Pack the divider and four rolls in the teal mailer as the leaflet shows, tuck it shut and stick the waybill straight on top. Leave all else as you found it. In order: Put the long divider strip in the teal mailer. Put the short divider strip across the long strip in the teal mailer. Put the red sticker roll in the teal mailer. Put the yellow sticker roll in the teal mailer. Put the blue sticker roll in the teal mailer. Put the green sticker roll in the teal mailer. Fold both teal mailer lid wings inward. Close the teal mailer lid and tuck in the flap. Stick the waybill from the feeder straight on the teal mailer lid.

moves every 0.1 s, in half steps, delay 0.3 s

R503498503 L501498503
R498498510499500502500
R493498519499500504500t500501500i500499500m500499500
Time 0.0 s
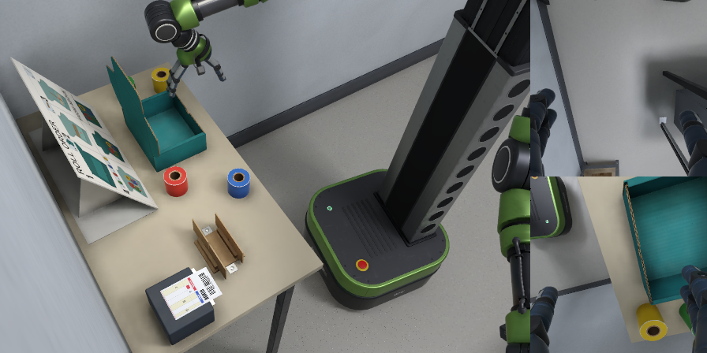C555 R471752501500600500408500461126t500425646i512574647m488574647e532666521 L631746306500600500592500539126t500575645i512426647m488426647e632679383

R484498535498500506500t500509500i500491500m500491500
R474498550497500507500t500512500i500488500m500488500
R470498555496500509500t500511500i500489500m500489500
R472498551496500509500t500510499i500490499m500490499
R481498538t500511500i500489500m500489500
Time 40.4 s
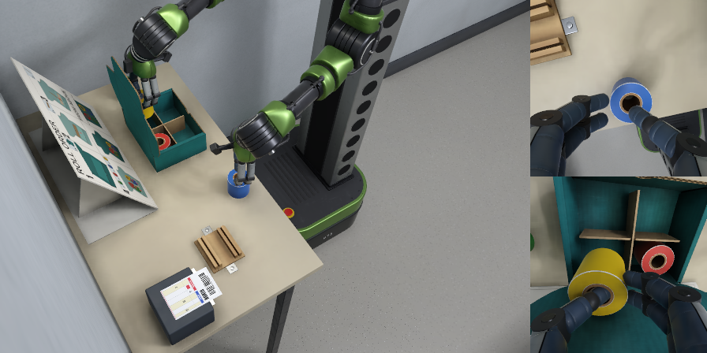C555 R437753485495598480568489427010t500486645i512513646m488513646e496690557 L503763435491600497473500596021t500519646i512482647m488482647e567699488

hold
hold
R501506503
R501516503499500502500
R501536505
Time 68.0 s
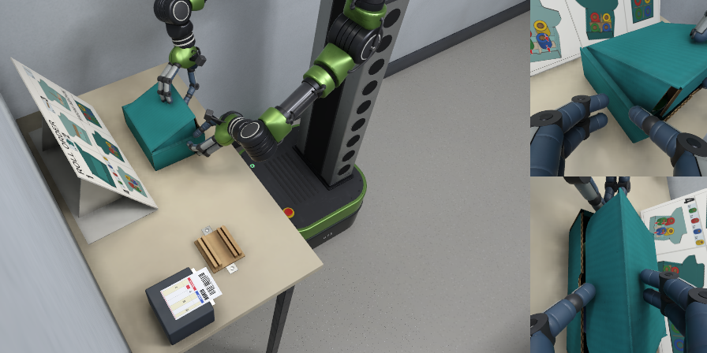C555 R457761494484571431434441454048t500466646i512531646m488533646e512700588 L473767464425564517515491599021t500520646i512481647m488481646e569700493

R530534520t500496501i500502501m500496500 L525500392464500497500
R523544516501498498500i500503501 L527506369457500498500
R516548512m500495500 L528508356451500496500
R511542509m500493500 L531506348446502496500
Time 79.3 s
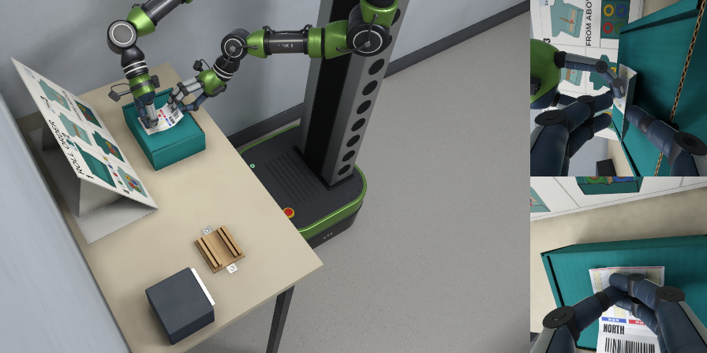C555 R441768478511598481448522583000t500498642i512499644m488501643e483687560 L457763490420531449526595517013t500516646i512486647m488486647e578701502

L500500500
L502500501
L505500503
L507500504
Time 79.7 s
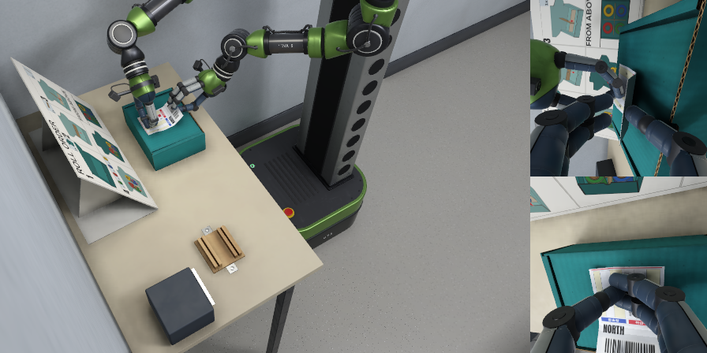C555 R441768478511598481448522583000t500498642i512499644m488501643e483687560 L457763490420531449526595517013t500516646i512486647m488486647e578701502

L507500504
L507500504
L509500505t500498499
L509500508
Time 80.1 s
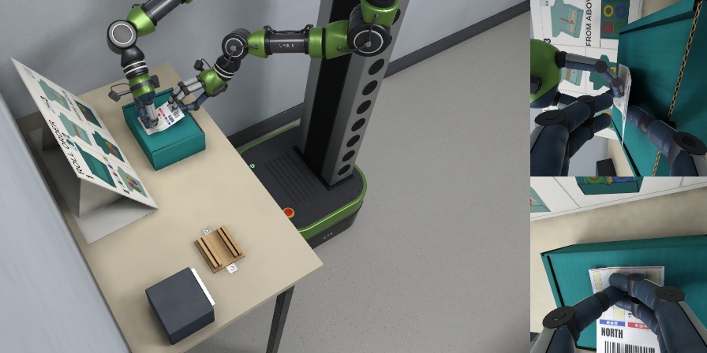C555 R441768478511598481448522583000t500498642i512499644m488501643e483687560 L458763490420531449526595517014t500516646i512486647m488486647e578701502

L511500509
L513500510t500496498
L514498508
L514498508t500495497
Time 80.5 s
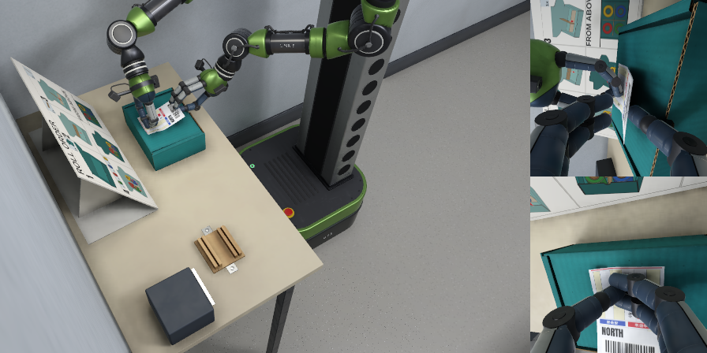C555 R441768478511598481448522583000t500498642i512499644m488501643e483687560 L459763490420531449526595517015t500518647i512486647m488486647e579701501

L515500509t500494497
L517500510
L519500511t500493497
L519500511t500492496
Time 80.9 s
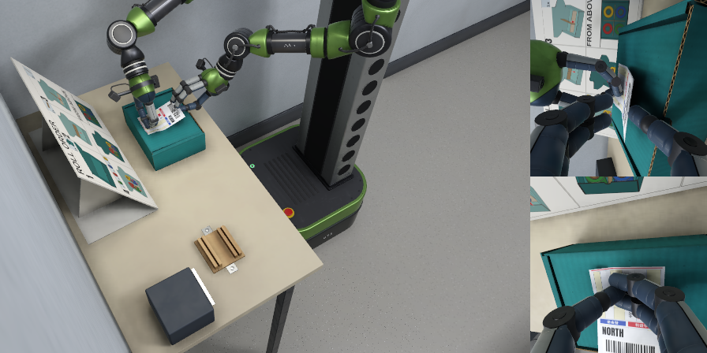C555 R441768478511598481448522583000t500498642i512499644m488501643e483687560 L459763491419531449526595517016t500518647i512486647m488486647e580701501

L519500511
Rt500520489i500486492 L518500513t500491496
L514498511t500497499
Lt500503502
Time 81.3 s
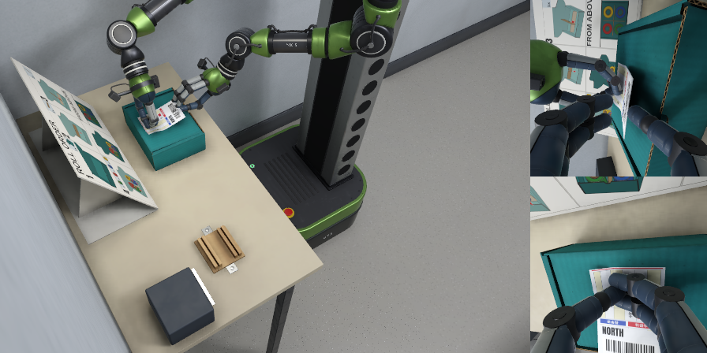C555 R441768478511598481448522583000t500499642i512499644m488501643e483687560 L460763492419530449526595516015t500518646i512486647m488486647e581701501

L500502500t500505502
hold
hold
hold
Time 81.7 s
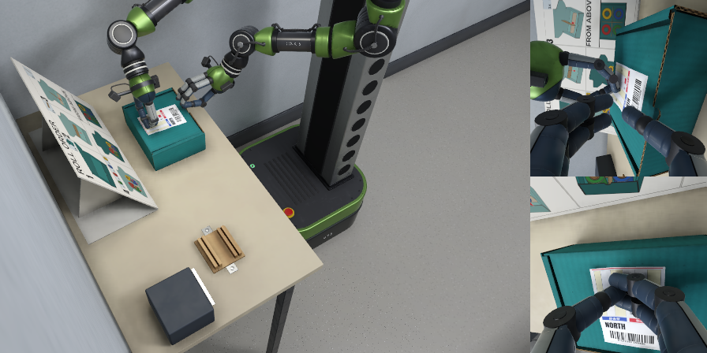C555 R441768478511598481448522583000t500499642i512499644m488501644e483687560 L463763493420531449526595517010t500513644i512486647m488486647e582700501

R507522511 L512494496t500508501i500492500m500492500
R511522513 L524488491t500514500i500486500m500486500
R517520518 L545476483500498500500t500512500
R524518522 L560466473
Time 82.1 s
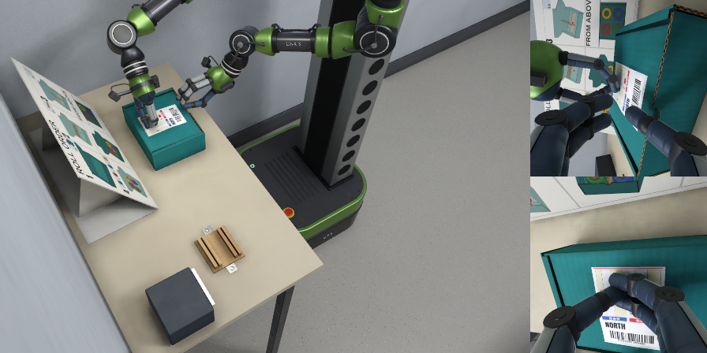C555 R441768478511598481448522583000t500499642i512499644m488501644e483687560 L463763493420531449526595517013t500516645i512486647m488486647e582700501

R531518526 L564458459505492499500
R538516530 L561452446514486497500
R544516531 L552448429523478493500
R548516533 L544446415530470492500
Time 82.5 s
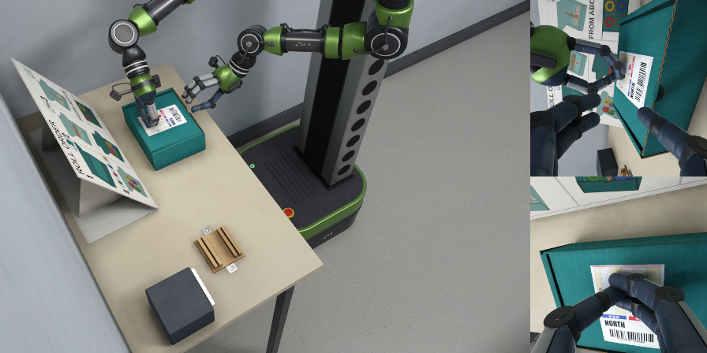C555 R442768479510598481449522583000t500499642i512499644m488501644e485688561 L470759490420532449526595517039t500529645i512472647m488473647e589700499

R551516535 L542442404534466490500
R553516536 L539442400537464489500
R554516535 L534448413532468489500
R550516533 L527458432526474492500
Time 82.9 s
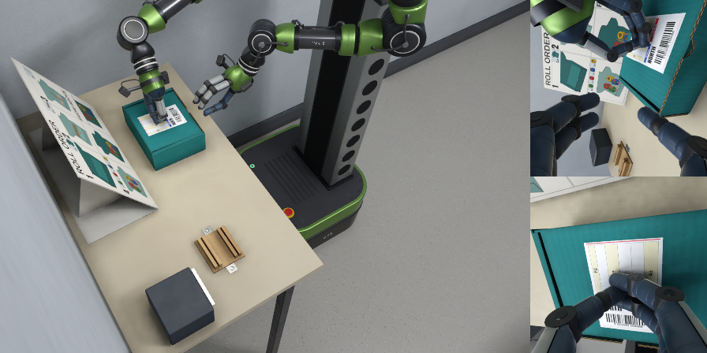C555 R447768483510598481449521583000t500500642i512499644m488501644e490692566 L479751478428541444527591533040t500529645i512472647m488472647e599698500

R538514525 L516474458
R521514515
R496512500 L504496493
R475512487
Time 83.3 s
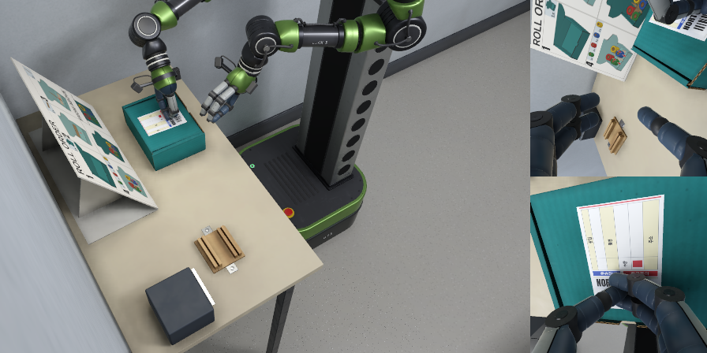C555 R454768487510598481449521583000t500500642i512499644m488501644e497696572 L484744465440555442524582552040t500529645i512472647m488472647e598698506

R456510476
R444510469
R439510466
R437510465
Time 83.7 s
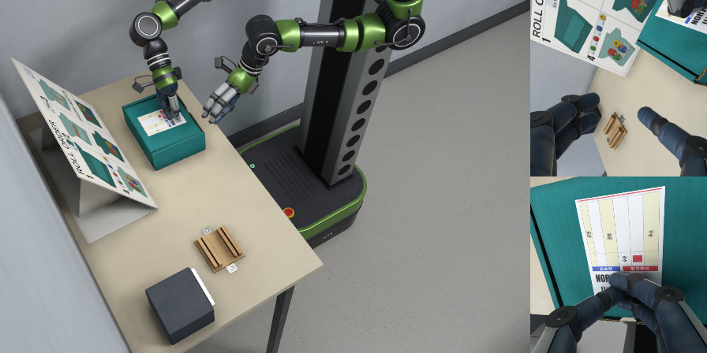C555 R455768487511598482449521583000t500500642i512499644m488501644e497695572 L485743463442556441524581554040t500529645i512472647m488472647e597698506

R446510470
R458512477
R475510487
L500500500
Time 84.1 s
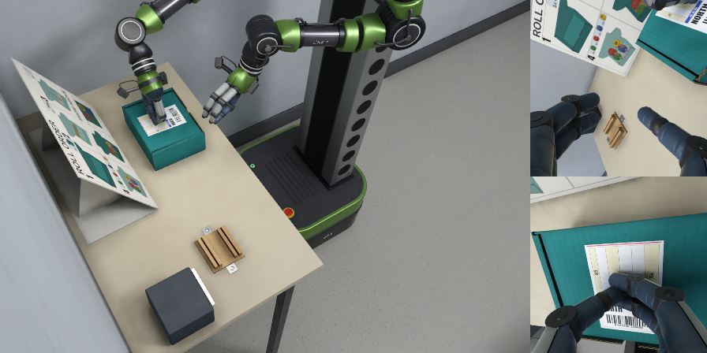C555 R445768481511598482448521583000t500500642i512499644m488501644e488691564 L485743463442556441524581554040t500529645i512472647m488472647e597698506

hold
hold
hold
R496504502
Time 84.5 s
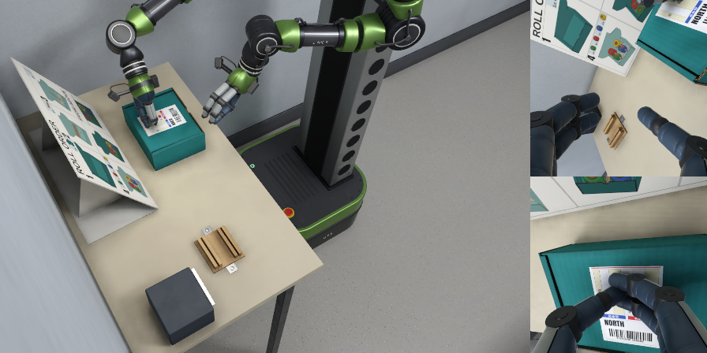C555 R441768478511598482448521583000t500500641i512499644m488501644e483687560 L485743463442556441524581554040t500529645i512472647m488472647e597699506

R498492503
R498474511501500503500
R501454522500498507500t500518489m500488493
R507434546501498514500t500508495i500496497m500496497
R511424572503496523500t500487501i500515501m500513501
R513420594503496530500t500477503i500522502m500520502
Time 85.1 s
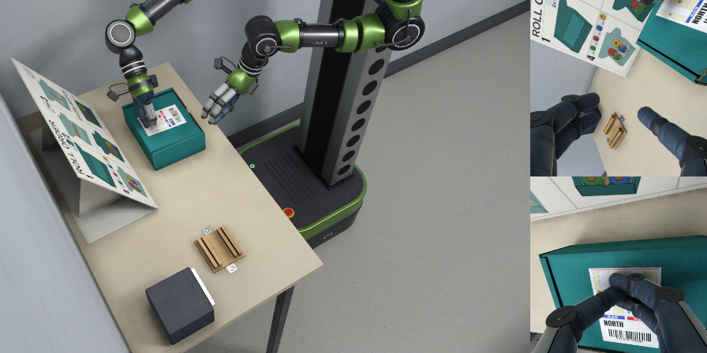C555 R440767478511598482448521583000t500500642i512499644m488501644e483687560 L485743463442556441524581554040t500529645i512472647m488472647e597699506

R512420605503494534500t500476504i500526503m500521503
R512426605504494533500t500480503i500519502m500517502
R509432598503494530500m500510501
R507444581503496525500
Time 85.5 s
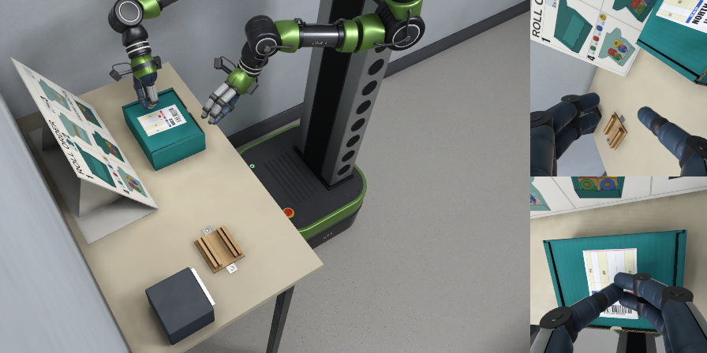C555 R441756487501599483445515582002t500491643i512509644m488511645e493694571 L485743463442556441524581554040t500529645i512472647m488472647e597698506

R507458562502496520500
R505474538
R504486521
hold
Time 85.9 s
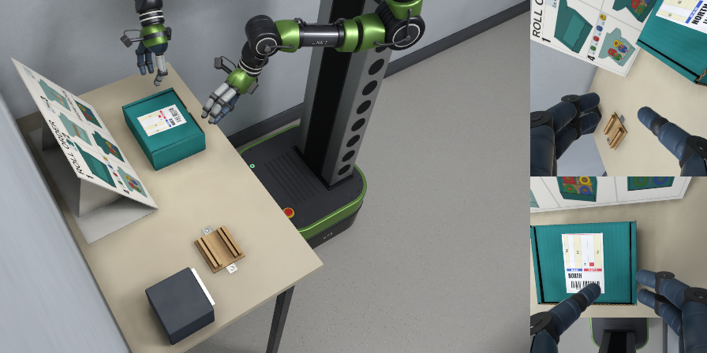C555 R441745503484597484441504581038t500472646i512527647m488527647e505699583 L485743463442556441524581554040t500529645i512472647m488472647e597698506

R501498503502500501500
hold
hold
hold
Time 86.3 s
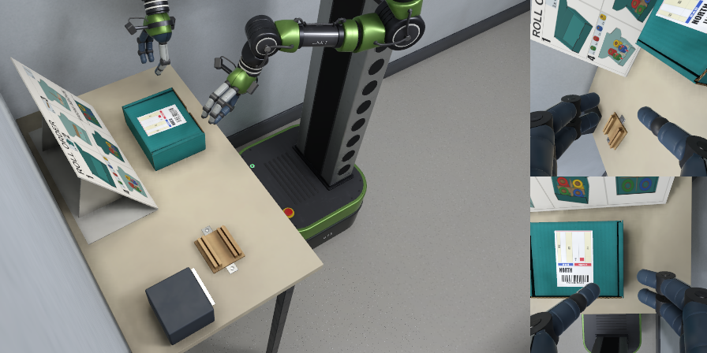C555 R442742508480597484440501580039t500471646i512528647m488528647e508700586 L485743463442556441524581554040t500529645i512472647m488472647e597698506

hold
hold
hold
hold
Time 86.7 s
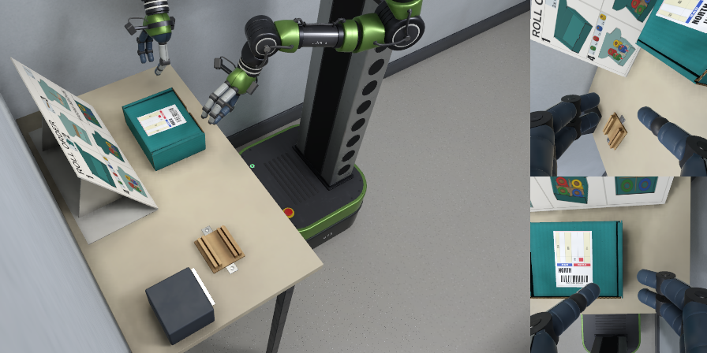C555 R442742508479597485440500580039t500471646i512528647m488528647e508700586 L485743463442556441524581554040t500529645i512472647m488472647e597698506

hold
hold
hold
hold
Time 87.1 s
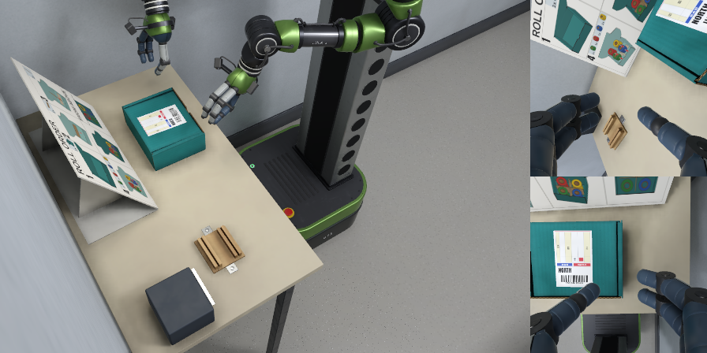C555 R442742508479597485440500580039t500471646i512528647m488528647e508700586 L485743463442556441524581554040t500529645i512472647m488472647e597698506

hold
hold
hold
hold
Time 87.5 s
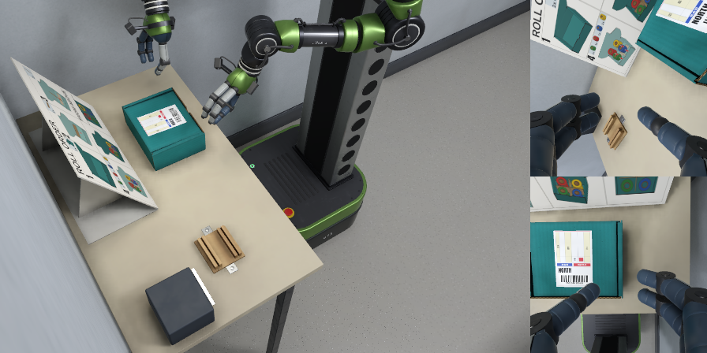C555 R442742508479597485440500580039t500471646i512528647m488528647e508700586 L485743463442556441524581554040t500529645i512472647m488472647e597698506

done
